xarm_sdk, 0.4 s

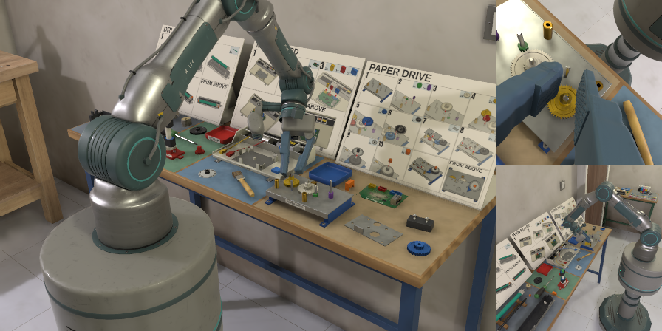R 428 -210 77, -70 -7 -71, -12 99 2, 19. Base. Camera -778 -559 741, 83 31 -46, 33 -94 -6
arm.set_servo_cartesian([427.6, -209.7, 77.2, 178.6, -44.5, -172.1])
arm.set_gripper_position(177)
base.move(0.0, 0.0, 0.0)

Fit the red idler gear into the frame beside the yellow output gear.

arm.set_servo_cartesian([457.2, -154.4, 105.9, 178.6, -44.4, -176.8])
arm.set_gripper_position(328)
base.move(0.0, -0.1, 0.0)
